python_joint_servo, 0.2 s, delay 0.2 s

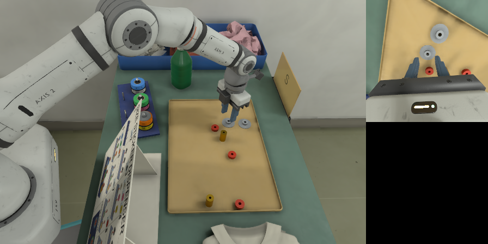R joints -12 61 66 0 53 0, 729 146 51, -1 0 -100, 21 -98 0, 38. Torso joints 489. Base. Camera 365 -398 720, 22 62 -75, 95 -32 1
arm.servo_j([-0.214, 1.068, 1.154, 0.002, 0.928, 0.004])
arm.gripper.move(0.038)
torso.move(0.489)
base.move(0.000, 0.000, 0.000)

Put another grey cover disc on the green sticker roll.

arm.servo_j([-0.211, 1.095, 1.132, 0.001, 0.914, 0.000])
